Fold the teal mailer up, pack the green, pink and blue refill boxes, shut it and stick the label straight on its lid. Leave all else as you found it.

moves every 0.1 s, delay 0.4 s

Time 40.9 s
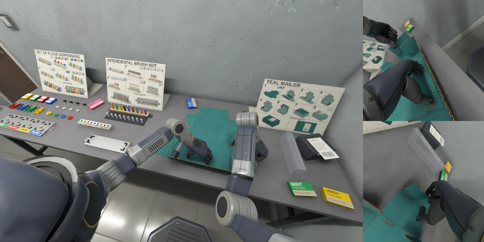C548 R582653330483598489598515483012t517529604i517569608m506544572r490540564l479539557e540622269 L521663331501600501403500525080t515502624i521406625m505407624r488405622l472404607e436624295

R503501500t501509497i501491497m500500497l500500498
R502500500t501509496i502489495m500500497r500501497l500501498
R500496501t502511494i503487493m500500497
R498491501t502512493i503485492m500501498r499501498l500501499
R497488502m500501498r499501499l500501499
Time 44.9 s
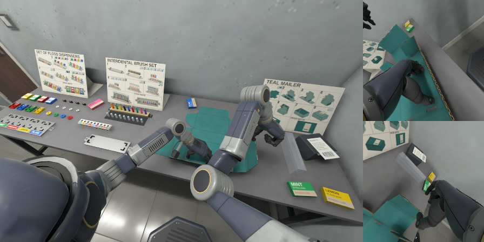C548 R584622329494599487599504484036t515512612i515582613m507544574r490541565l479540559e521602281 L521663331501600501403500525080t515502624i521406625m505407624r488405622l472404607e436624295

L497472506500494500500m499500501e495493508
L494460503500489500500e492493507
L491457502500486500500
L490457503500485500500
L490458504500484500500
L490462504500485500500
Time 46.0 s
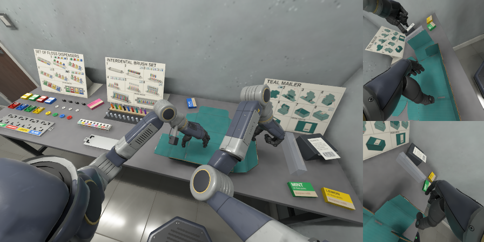C549 R584622329494599487599504484036t515512612i515582613m507544574r490540566l479539560e521602280 L514634334501600500400501493079t515500625i521406625m504406625r488405622l472404607e432620299

L500500499500500500500
hold
Lt500502500i499498501m500506499r500501500
Lt500505499i498494500m500526491r500517498l501508503
Lt500509499i496491499m501541474r501545480l504532501
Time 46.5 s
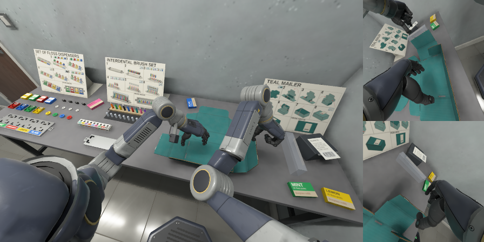C549 R584622329494599487599504484036t515512612i515582613m507544574r490540566l479539560e521602279 L514632334500600500400500491079t515500625i521406625m504406625r488405622l472404607e432619299

Lt500510498i495491498m502541460r502551456l507554481
Lm502524460r502533450l506547456
Lt500504499r501511469l502522455
Ll500503473
Lm500501497r500500498l501499492
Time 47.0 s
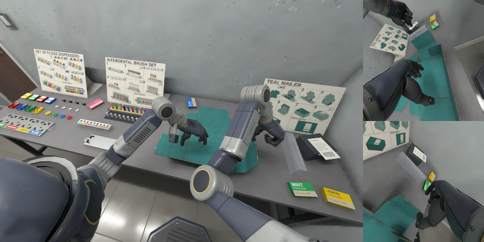C549 R584622329494599487599504484036t515512612i515582613m507544574r490540566l479539560e521602279 L514632334500600500400500491073t515505624i519400625m504432615r488426618l473416610e432619299

Lr501500498l501500498
Rt500499502i500503503m499500503 Ll501500498
Rt502493508i501510509m499501518r500496509l500500502 Lr500500498
Rt501485511i503518511m498520540r499505534l501500523 Lr500500498l500500498
Rt499480509i504516508m498554546r496541554l498521545 Lr500500498
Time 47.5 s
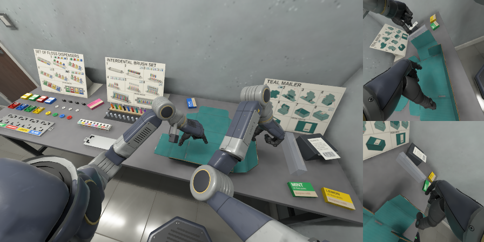C549 R584622329494599487599504484036t515512612i515582613m507544574r490540566l479539560e521602279 L514632334500600500400500491072t515513623i515394624m506456575r490460570l479462562e432619299

Rt500484503i506512502m499554531r498566544l492556542 Lr500500498
Rt499491500m500538510r498560520l492560521
Rm500519500r499528502l495544498
Rm500510500r500511498l500518494
Ri500501500l501508496
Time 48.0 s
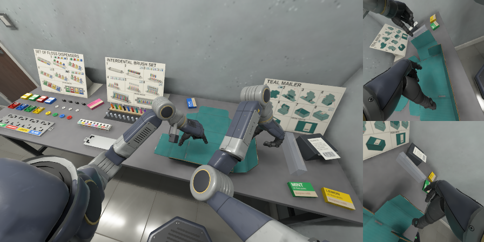C549 R584622329494599487599504484080t516494624i518602625m504576622r490558614l478546596e521602279 L514632334500600500400500491072t515513623i515394624m506457575r490460567l479461560e432619299

R500500499500499500500t500503501i500494501m500496500r500499499l501499500 L498500497500498500500t500494502i500503501
R494502499501487501500t500511501i500490501m500488500r500489500l500496502 L485501487498488503500i500504502
R487504499501472502500l500493503e488513480 L469502474496476507500
R484505498501466502500t500506500i500495500m500495500r500496500e488516476 L461501468496469508500t500496501i500505501m500500499e492517462
R484505498502465502500t500501500i500497500r500498500l500497502e492517477 L460501468496468508500t500493502i500508502m500500498r500500498l500499499
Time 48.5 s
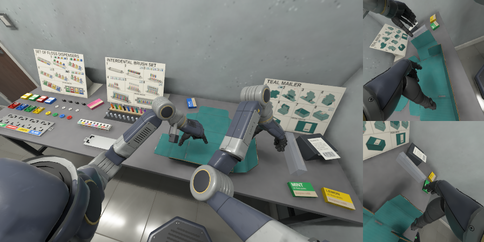C549 R584622329494599487599504484096t515488623i521606624m504606625r487606622l472603603e521602279 L514632334500600500400500490072t515512623i515394624m506457575r490460566l479461560e431619299

R485506499502465502500t500501500i500499500m500499500l500497502 L460502469495468508500t500499500i499500500m500500499r500500499l500499500
R485506500501466502500 L462503470495469509500t500495501i500502500m500500498r500500498l500499499
R489505500501474502500l500499500 L473504478497476506500t500490502i500507501m500500497r500500497l500500497
R493503499501483501500l500501499 L486507486499485503500t500487502i500512502l501500497
R494502499501487501500 L492508490500489502500t500507498i500492498m500500502r500500502l500500501e515507470
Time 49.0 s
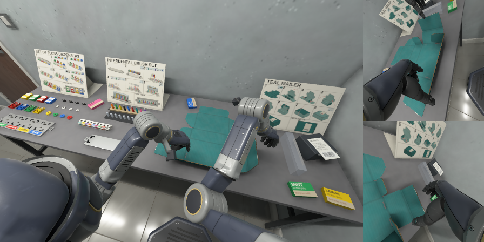C548 R577625329498599487592507538082t515498624i521594625m504595625r488595622l472596606e517609270 L496633321491599491417488445057t515503626i515406627m506457573r490460565l479461559e429628283

R495502499500488501500 L493507492501490501500r500500502l500500502e503502476
R495502499500488501500 L494506493502490501500r500500502e484496485
R494502499501486501500 L495509493503490500500r500500501l500500501e463489493
R491503499501479502500 L499516493506488498500e444478497
R488504499501473502500 L503523493508486497500e440471501
